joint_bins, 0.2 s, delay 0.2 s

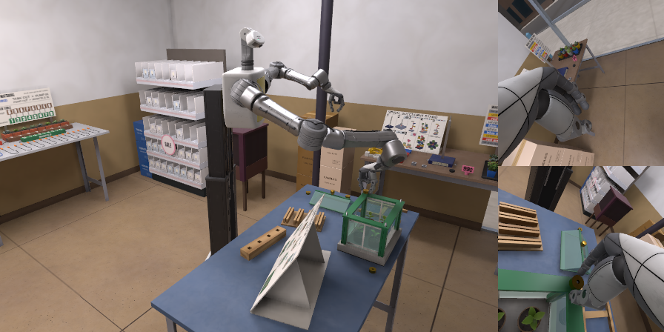R joints 58 42 -53 60 105 -95 -106, 654 -285 187, 0 0 -100, -65 76 0, 17, tips 15 27 134, 16 74 136, 7 47 80, -11 43 71. L joints 5 94 -14 133 53 -62 67, 522 457 385, 0 0 -100, -98 -19 0, 18, tips 16 -34 134, 26 -68 135, 7 -68 135, -11 -44 71. Torso joints 899. Base. Camera 441 -1721 851, -21 91 -37, 98 21 -2

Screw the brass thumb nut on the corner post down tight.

128 127 128 126 127 128 126 25 129 133 128 128 124 128 128 128 128 128 128 128 128 128 128 128 128 128 128 44 128 128 128 128 128 128 128 128 128 128 128 128 128 128 128 128
